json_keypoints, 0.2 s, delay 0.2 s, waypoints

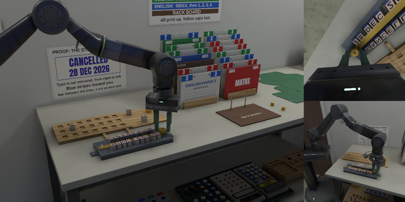R 614 -444 890, 0 0 -100, -40 92 0, 31. Base. Camera -111 -1001 1343, 72 60 -36, 64 -77 0
{"arm": {"points": [613.8, -443.7, 1010.3, 623.8, -467.2, 890.3, 603.5, -420.6, 890.3]}, "base": [0.0, 0.0, 0.000]}

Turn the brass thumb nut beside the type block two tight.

{"arm": {"points": [613.7, -443.2, 1015.1, 629.3, -463.3, 895.2, 597.7, -423.4, 895.1]}, "base": [-0.4, 0.1, 0.000]}
